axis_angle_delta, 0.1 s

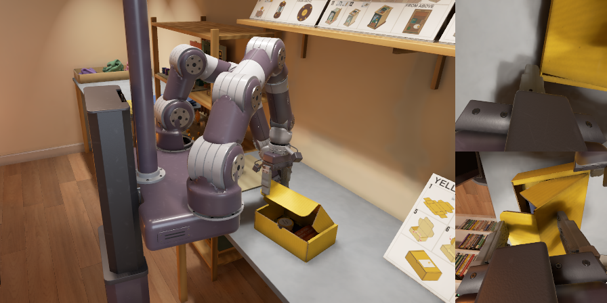R 356 46 171, -8 -10 -99, 94 31 -11, 80. L 456 126 71, 28 -40 -87, -94 -31 -16, 0. Base. Camera -185 -860 756, 35 85 -40, 93 -37 2

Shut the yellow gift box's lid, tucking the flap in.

right position: -1.1 -0.2 -1.9; rotation: 0.04 -1.00 0.00 10.0; gripper: 8.0
left position: 0.0 0.0 0.0; gripper: 0.1
base: 0.0 0.0 0.0
